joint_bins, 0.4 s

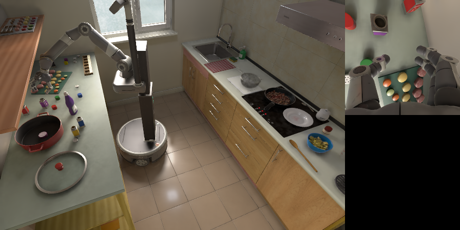R joints 14 39 35 91 -35 34 25, 763 168 113, 43 22 -88, 90 -13 41, 67, tips 0 -46 176, 30 44 178, 0 44 178, -30 125 157. Torso joints 800. Base. Camera -294 1589 1122, -3 -73 -68, -100 4 0

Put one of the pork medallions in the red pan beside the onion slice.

131 157 113 80 153 145 162 112 128 128 128 128 128 128 128 128 128 128 128 128 128 128 128 128
